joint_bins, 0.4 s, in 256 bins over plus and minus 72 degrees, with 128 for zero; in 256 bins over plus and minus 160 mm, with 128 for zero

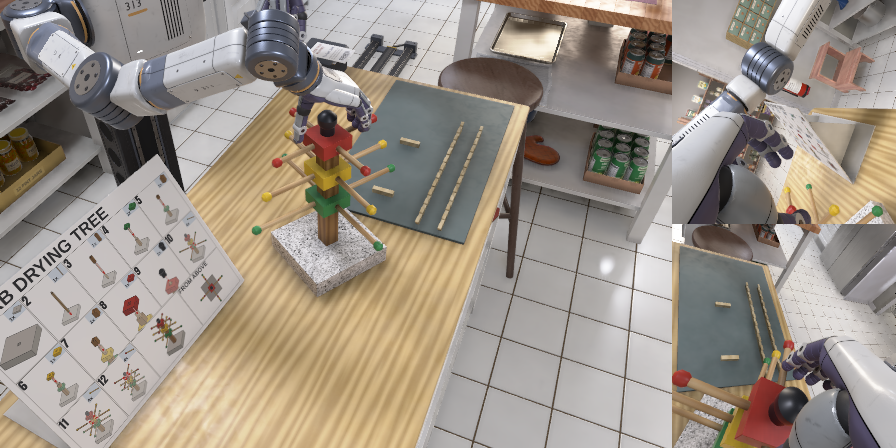R joints 92 9 -51 42 92 -93 -37, 666 -37 306, -12 4 -99, 27 96 1, 88, tips 15 -5 124, 21 98 125, 4 97 125, -13 98 122, -28 94 107. L joints 85 42 -54 108 113 -67 -44, 478 41 352, 33 -35 -88, 29 92 -26, 50, tips 15 -14 124, 24 -79 125, 6 -79 125, -10 -40 66, -21 -39 60. Torso joints 696. Base. Camera 1229 -622 882, -48 52 -70, 73 68 1

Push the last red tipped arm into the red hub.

137 126 130 123 129 121 130 235 128 128 128 128 127 128 128 128 128 128 128 128 128 130 127 128 128 128 128 128 128 128 133 128 128 128 128 128 128 128 128 128 128 128 128 128 128 128 128 128 128 128
